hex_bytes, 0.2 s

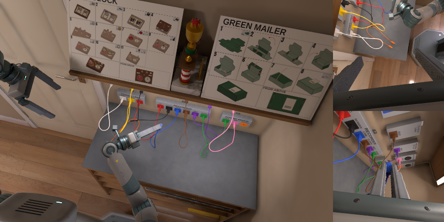R 2 1037 540, 86 10 51, 25 -93 -25, 12. L -420 796 525, 43 90 3, 8 0 -100, 128. Base. Camera 1285, 4 85 52, 100 -4 0

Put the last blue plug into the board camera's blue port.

9BC7E88F57A58BA661FF2800800800800800800000800800800
